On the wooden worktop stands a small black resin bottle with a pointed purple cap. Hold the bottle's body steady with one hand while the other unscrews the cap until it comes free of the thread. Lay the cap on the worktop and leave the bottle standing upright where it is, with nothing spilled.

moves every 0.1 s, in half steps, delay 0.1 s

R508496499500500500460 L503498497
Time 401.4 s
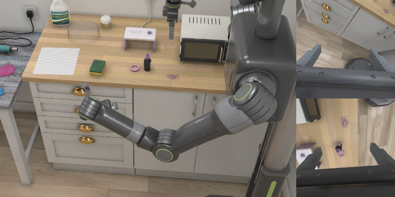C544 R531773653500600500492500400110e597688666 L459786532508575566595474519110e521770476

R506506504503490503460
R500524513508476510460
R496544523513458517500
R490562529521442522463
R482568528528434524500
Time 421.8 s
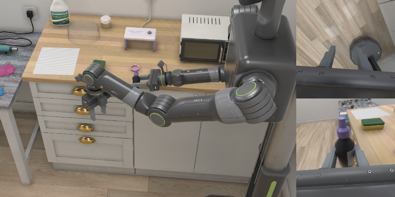C544 R488828628405526519519500598037e608791606 L454798538500600500568500573046e518754503

R541484613500558500500
R542484615501560502500
R540486613500560500500
R532502603502554499500
R525520587502546499500
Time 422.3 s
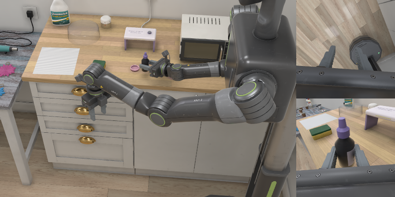C544 R499825660428526564567500574037e609789611 L454798538500600500568500573046e518754503

R516534554500530500500
R507542525500514500500
R502534506500506500500
R501520497
R501508497
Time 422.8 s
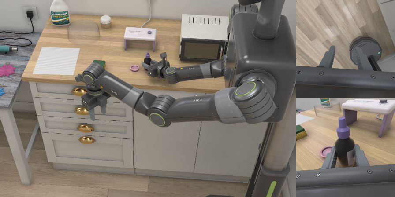C544 R502835671442526577580500560037e600790612 L454798538500600500568500573046e518754503

hold
hold
hold
hold
hold
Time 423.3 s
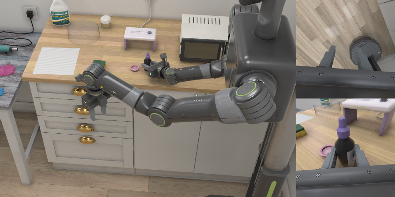C544 R502835671442526577580500560037e599790612 L455798538500600500568500573046e518754503

L502498499
hold
hold
hold
R501500497500500500529
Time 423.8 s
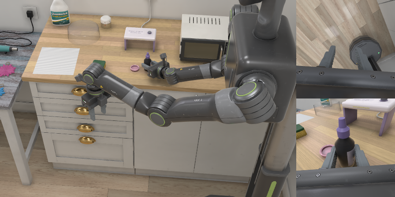C544 R502835671442526577580500560037e599790612 L454798538500600500568500573046e518754503

hold
hold
hold
hold
hold
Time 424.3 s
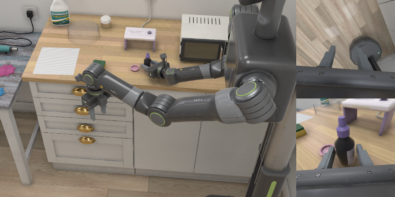C544 R502836671442526577580500560063e599790612 L454798538500600500568500573046e518754503

hold
hold
R504492499497500499500 L503498497
R504484499493498492500
R504474499484496485500
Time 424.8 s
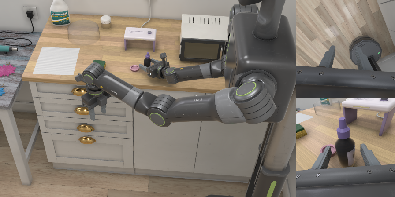C544 R502835671442528577580500560066e599790612 L454798538500600500568500573046e518754503

R505466496477496479500
R503462497471494474500
R504464494466492470500
R504468492460490466500
R503472490456490463500
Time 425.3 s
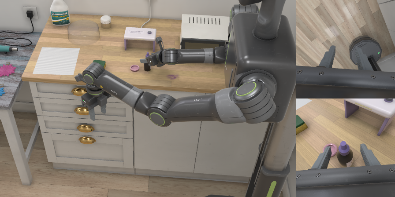C544 R503826670449559562576498565066e603784625 L454798538500600500568500573046e518754503

R504478492459490464480
R502486495464490466500
R504492494471494474467
R504494494479496484500
R503496497488498491460
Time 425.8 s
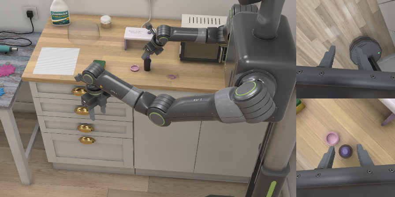C544 R503822669467589532570500572035e595770643 L454798538500600500568500573046e518754503

R503498497497500497465
hold
R502498499500500500500
R502492499
R501482497
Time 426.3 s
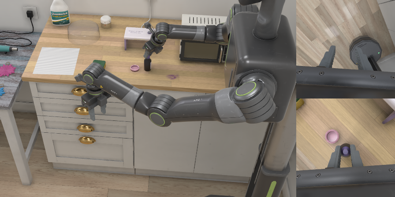C544 R503822669468590531569500572020e594769644 L454798538500600500568500573046e518754503

R503470497
R503458497
R503462497
R502480499
hold
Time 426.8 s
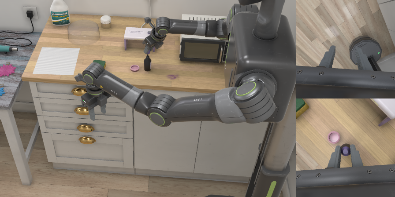C544 R503814669468590531569500572020e594765647 L454798538500600500568500573046e518754503

hold
R526492497
R555490493
R580502492
R591522492
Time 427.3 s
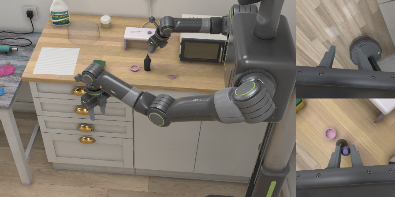C544 R513814668468590531569500572020e604760651 L454798538500600500568500573046e518754503

R581550494
R562572494
R538582494
R519582495
R509568497
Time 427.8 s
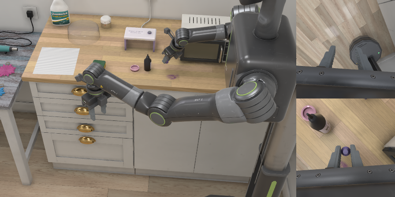C544 R527831667468590530569500572020e616763645 L454798538500600500568500573046e518754503

R506552498
R506534498
R504518499500500500526
R501506497
R501500497
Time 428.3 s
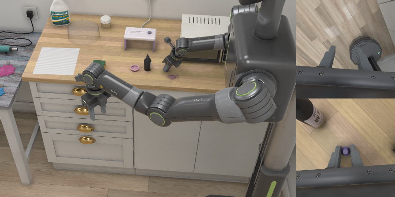C544 R528842667468590531569500572020e615771638 L454798538500600500568500573046e518754503

hold
hold
hold
hold
hold
hold
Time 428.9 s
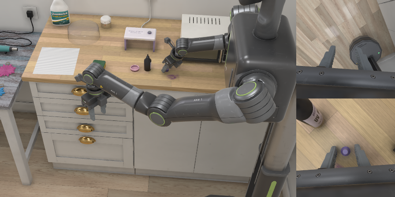C544 R528842667469590530569500572046e615772638 L454798538500600500568500573046e518754503

hold
R503494497
R508482493
R513466489499502498500
R517452483497502492500
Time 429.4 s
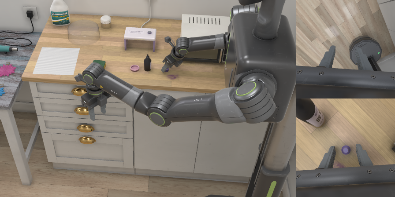C544 R529840666469590530570500572046e616771638 L454798538500600500568500573046e518754503

R520442480496502489500
R520436478496502489500
R517436481496502489500
R510450486497502492500
R505466490
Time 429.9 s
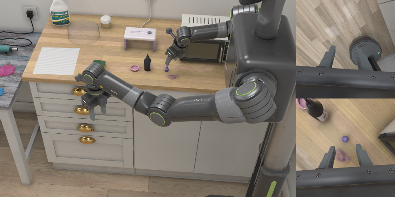C544 R533824661478593528571496571046e618761647 L454798538500600500568500573046e518754503

R504482494499500498500
hold
R501498497
hold
hold
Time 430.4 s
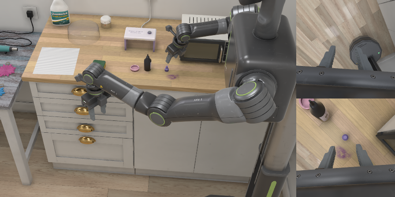C544 R534821661479594527571495570046e617757649 L454798538500600500568500573046e518754503

hold
hold
hold
hold
hold
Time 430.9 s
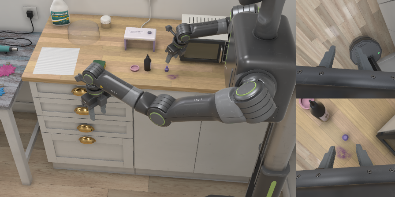C544 R533821661479594527571495570046e617758649 L454798538500600500568500573046e518754503

hold
hold
hold
hold
hold
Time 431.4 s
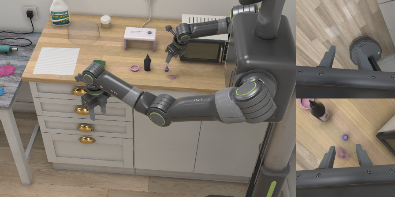C544 R533821661479594527571495570046e617758649 L454798538500600500568500573046e518754503

done
